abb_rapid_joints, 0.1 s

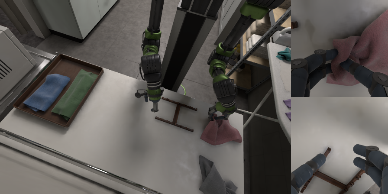R joints -14 9 116 16 -86 160, 530 -79 975, 3 2 -100, -79 -61 -3, 44, tips 0 -31 145, 12 30 147, -12 30 147. L joints -3 -3 120 -43 -105 -106, 446 279 916, 10 2 -99, 8 100 3, 1, tips 0 8 143, 12 -10 145, -12 -9 145. Torso joints 649. Base. Camera 862 -57 1628, -48 -8 -87, -32 94 9
T_ROB_R: MoveAbsJ [-13.8,9.3,116.5,15.6,-86.5,160.4], vmax, fine, tool0;
T_ROB_R: g_MoveTo 44.0;
T_ROB_R: Set_thumb [0.0,-31.0,145.4];
T_ROB_R: Set_index [11.5,30.2,146.7];
T_ROB_R: Set_middle [-11.5,30.0,146.8];
T_ROB_L: MoveAbsJ [-3.1,-3.5,120.4,-43.4,-104.7,-105.8], vmax, fine, tool0;
T_ROB_L: g_MoveTo 1.0;
T_ROB_L: Set_thumb [0.0,8.4,142.6];
T_ROB_L: Set_index [11.5,-10.0,145.0];
T_ROB_L: Set_middle [-11.5,-9.3,145.2];
Set_torso [649.1];
Set_base [0.0,0.0,0.0];

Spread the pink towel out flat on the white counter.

T_ROB_R: MoveAbsJ [-19.9,13.1,110.5,17.5,-85.1,157.5], vmax, fine, tool0;
T_ROB_R: Set_thumb [0.0,-30.7,145.3];
T_ROB_R: Set_index [11.5,30.3,147.0];
T_ROB_R: Set_middle [-11.5,29.9,146.8];
T_ROB_L: MoveAbsJ [0.5,-5.0,122.6,-36.8,-100.7,-109.9], vmax, fine, tool0;
T_ROB_L: g_MoveTo 0.0;
T_ROB_L: Set_thumb [0.0,0.2,139.4];
T_ROB_L: Set_index [11.5,-2.0,141.7];
T_ROB_L: Set_middle [-11.5,-2.6,142.6];
